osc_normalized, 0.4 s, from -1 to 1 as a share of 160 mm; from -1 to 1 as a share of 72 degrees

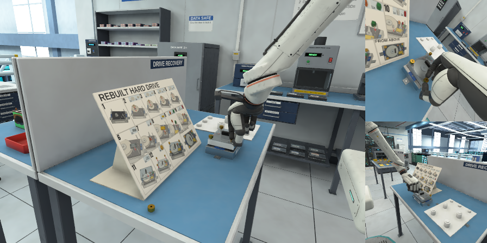R 509 -90 53, 2 -3 -100, 44 -90 4, 8, tips 24 46 154, 25 87 156, 9 62 105, -14 57 94, -30 55 85. Base. Camera 341 657 369, 43 -85 -31, -88 -47 4

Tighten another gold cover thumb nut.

[0.000, 0.000, 0.000, 0.000, 0.000, 0.000, 1.00, 0.010, 0.080, -0.035, 0.016, -0.083, -0.039, 0.001, -0.005, -0.023, 0.001, 0.000, -0.021, 0.001, 0.003, -0.022, 0.000, 0.000, 0.000]
